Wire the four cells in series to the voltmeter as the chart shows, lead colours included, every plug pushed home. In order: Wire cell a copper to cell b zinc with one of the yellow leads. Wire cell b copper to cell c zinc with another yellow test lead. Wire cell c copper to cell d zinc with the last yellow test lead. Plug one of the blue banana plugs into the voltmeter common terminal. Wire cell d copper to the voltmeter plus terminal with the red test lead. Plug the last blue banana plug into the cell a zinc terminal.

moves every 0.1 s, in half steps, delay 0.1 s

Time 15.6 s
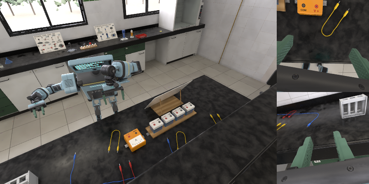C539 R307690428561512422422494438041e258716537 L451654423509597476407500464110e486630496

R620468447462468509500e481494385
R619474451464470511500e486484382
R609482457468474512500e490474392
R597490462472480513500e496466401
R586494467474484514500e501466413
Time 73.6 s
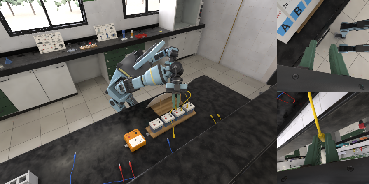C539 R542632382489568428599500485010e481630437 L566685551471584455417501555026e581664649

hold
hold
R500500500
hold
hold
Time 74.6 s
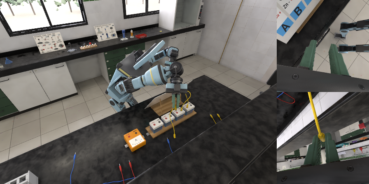C539 R542632382489568428599500485010e481630437 L566685551471584455417501555026e581664649

hold
hold
hold
hold
hold
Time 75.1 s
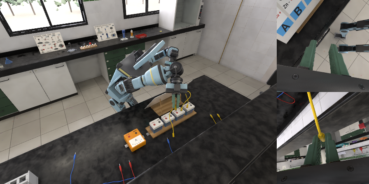C539 R542632382489568428599500485010e481630437 L566685551471584455417501555026e581664649

hold
hold
hold
hold
hold
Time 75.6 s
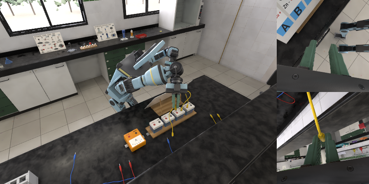C539 R542632382489568428599500485010e481630437 L566685551471584455417501555026e581664649

hold
hold
hold
hold
B499499497
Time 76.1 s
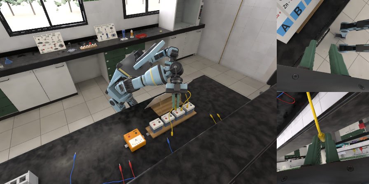C539 R542632382489568428599500485010e481630437 L566685551471584455417501555026e581664649

B496498489
B493495478
B489493466
B485491456
B481489447
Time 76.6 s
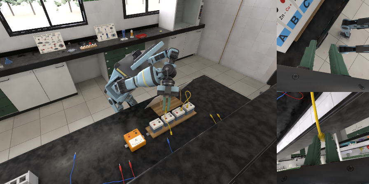C539 R519632375482568429597500476010e464630436 L560685541466584458423501563026e583664637

B479488439
B477487432
B475486426
B473485423
B473485421
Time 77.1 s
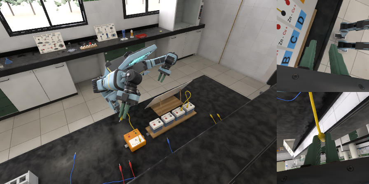C539 R447632368463568437586500449010e417630441 L533685515456584469444500583026e584664604

B473485421
B473485422
B474485425
B476486430
B478488436
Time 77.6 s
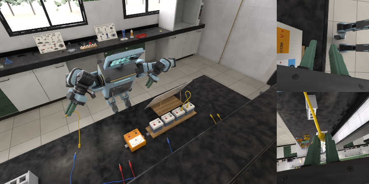C539 R378632381447568450569500427010e368630460 L502685498449584483469501595026e575664569

B481489444
B484491452
B487492462
B491494473
B495496484
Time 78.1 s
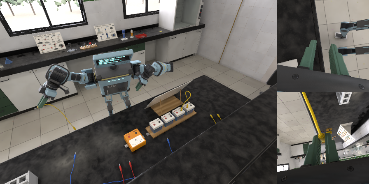C539 R344632396440568458557500418010e343630477 L484684494447584491483501599026e566664551

hold
hold
hold
hold
hold
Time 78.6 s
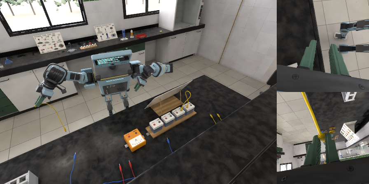C539 R343632396440568459557500418010e342630478 L484685493447584491484501599026e565664550

hold
hold
hold
hold
hold
